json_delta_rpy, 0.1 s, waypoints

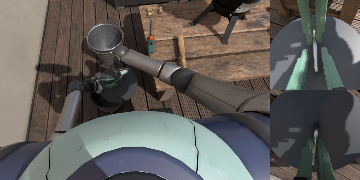R 434 39 338, -2 15 -99, -88 -48 -5, 7. L 419 69 335, 35 -65 -67, -88 -47 0, 25. Camera 96 -8 1004, 36 -5 -93, -14 -99 0

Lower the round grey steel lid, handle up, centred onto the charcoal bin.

{"right": {"position": {"x": -0.1, "y": -0.1, "z": 0.9}, "rotation": {"roll": 0.1, "pitch": 0.0, "yaw": 0.0}, "grip": 0.00}, "left": {"position": {"x": 1.6, "y": -3.0, "z": -2.9}, "rotation": {"roll": -0.4, "pitch": 0.0, "yaw": -0.5}}}
